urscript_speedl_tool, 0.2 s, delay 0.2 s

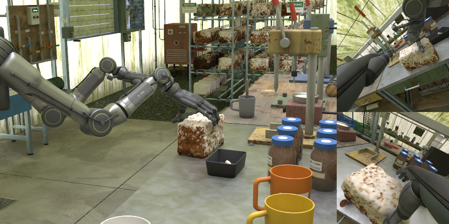R 111 502 1956, 18 97 17, 95 -12 -28, 114, tips 17 -41 128, 25 144 135, 5 138 140, -15 134 139, -34 137 112. L -90 450 2156, 38 93 2, -92 37 12, 35, tips 66 -124 89, 32 -170 116, 5 -182 121, -21 -172 116, -47 -146 101. Camera 631, 0 23 97, 100 2 0

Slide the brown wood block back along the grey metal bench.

speedl(in_tool([0.033, -0.007, 0.030, 0.00, -0.04, 0.04]), a=5) # right
rq_move(0) # right
set_thumb([0.000, 0.007, 0.006]) # right
set_index([0.000, 0.000, 0.000]) # right
set_middle([0.000, 0.000, 0.000]) # right
set_ring([0.000, 0.029, -0.023]) # right
set_little([0.000, 0.000, 0.000]) # right
speedl(in_tool([0.001, 0.000, 0.000, 0.00, 0.00, 0.00]), a=5) # left
rq_move(176) # left
set_thumb([0.000, 0.000, 0.000]) # left
set_index([0.000, 0.000, 0.000]) # left
set_middle([0.000, 0.000, 0.000]) # left
set_ring([0.000, 0.000, 0.000]) # left
set_little([0.000, 0.000, 0.000]) # left
